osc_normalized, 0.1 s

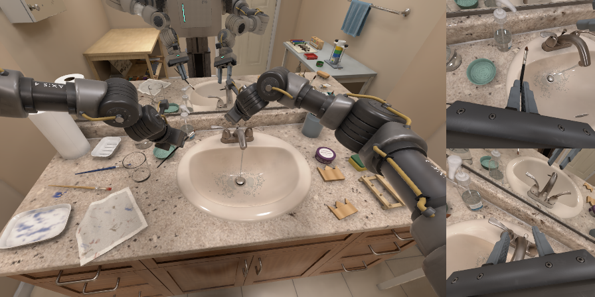R 762 -96 1029, 69 16 -70, 57 -72 40, 45. L 642 106 1004, 53 -26 -81, -44 -90 0, 5. Base. Head -5 44. Camera 132 -6 1462, 71 -6 -70, -8 -100 0

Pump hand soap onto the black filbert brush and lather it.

[0.044, 0.131, 0.035, 0.105, -0.012, -0.006, 0.18, 0.076, 0.067, 0.034, -0.013, -0.008, -0.022, 1.00, 0.000, 0.000, 0.000, 0.000, 0.000]
